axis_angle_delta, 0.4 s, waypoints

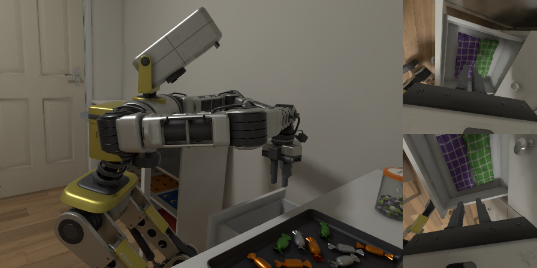R 465 18 822, 6 -5 -100, 77 -64 8, 28. L 513 197 790, 19 -15 -97, 74 -62 25, 9. Base. Camera 343 -814 1142, -15 96 -23, 98 18 7

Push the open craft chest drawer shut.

right position: 0.0 0.0 0.0
left position: -4.6 3.2 -3.0; rotation: -0.65 -0.76 0.01 6.1; gripper: 0.6
base: 0.0 0.0 0.0
